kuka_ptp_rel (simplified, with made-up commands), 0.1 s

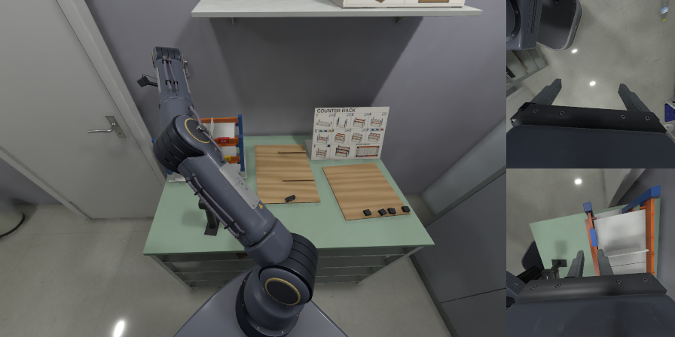R joints -19 59 -80 39 56 98 113, 637 -272 309, 11 16 -98, 67 -74 -5, 25. L joints 43 -29 -22 123 -21 67 -39, 90 441 252, 0 0 -100, -34 94 0, 110. Torso joints 414. Base. Head -45 48. Camera 27 -55 743, 47 -47 -75, -71 -71 0

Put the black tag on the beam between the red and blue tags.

R: PTP_REL {A1 -1.81, A2 -1.00, A3 -0.87, A4 4.95, A5 -1.56, A6 -0.91, A7 -2.11}
R: GRIP(32.8)
